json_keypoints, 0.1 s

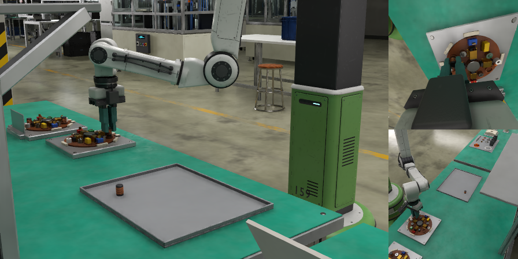R 582 -275 53, 0 0 -100, 100 -2 0, 14. Base. Camera 1264 1003 411, -60 -76 -25, -78 62 -1
{"arm": {"points": [582.0, -275.6, 173.1, 565.0, -275.1, 53.0, 599.3, -275.8, 53.1]}, "base": [0.0, 0.0, 0.000]}

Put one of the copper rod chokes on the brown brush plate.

{"arm": {"points": [582.3, -275.4, 167.8, 572.3, -275.2, 47.8, 592.3, -275.6, 47.8]}, "base": [0.1, -0.1, 0.000]}
